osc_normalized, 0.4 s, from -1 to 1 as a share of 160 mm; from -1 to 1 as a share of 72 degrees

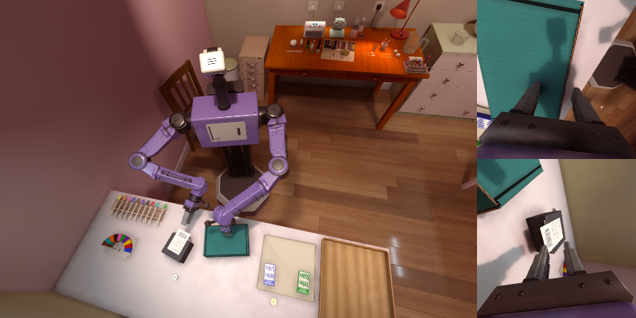R 517 -254 911, 80 -42 -44, 39 -20 90, 30. L 544 -28 869, 1 0 -100, -100 3 -1, 62. Base. Camera 830 133 2028, -52 -7 -85, 2 100 -10

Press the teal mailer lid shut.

[0.041, -0.026, -0.129, -0.030, -0.047, 0.000, 0.35, 0.079, 0.066, 0.276, -0.089, -0.006, 0.029, -0.31, 0.000, 0.000, -0.001]
